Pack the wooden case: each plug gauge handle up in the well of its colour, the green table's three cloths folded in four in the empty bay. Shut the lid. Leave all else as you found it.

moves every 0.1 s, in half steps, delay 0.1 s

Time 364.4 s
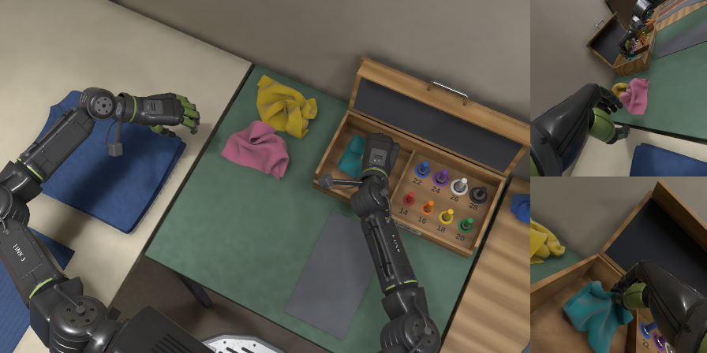C569 R541863401510591541522458588000t513539625i521550626m504554627r488547622l472549609e549821285 L432845405525597504404525486037t515479624i521427625m504427625r487427622l472425609e351801343

R501494497506496498500
hold
hold
hold
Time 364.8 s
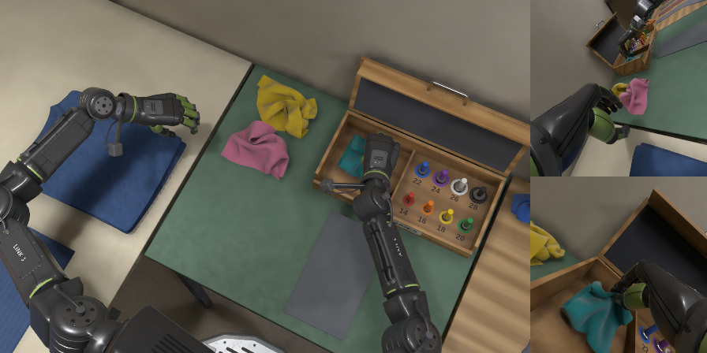C569 R541862401510589545519454587000t513539625i521550626m504554627r488547622l472549609e549822283 L432845405525597504404525486037t515479624i521427625m504427625r487427622l472425609e351801343

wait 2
R500498500
hold
R501496497
hold
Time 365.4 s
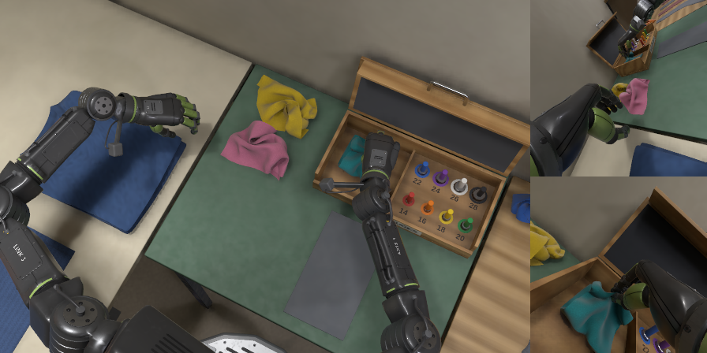C569 R541862402510589545519454587000t513539625i521550626m504554627r488547622l472549609e549822284 L432845405525597504404525486037t515479624i521427625m504427625r487427622l472425609e351801343

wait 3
R501498497
R501500497
R502504499
R502508499500502500500
